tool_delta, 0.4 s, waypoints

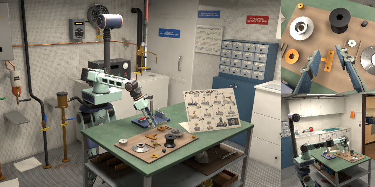R 95 660 1613, 50 86 -10, -20 0 -98, 44. Base. Camera 1640, 1 28 96, 100 -3 0

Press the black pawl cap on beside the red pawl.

R546598534469508547503
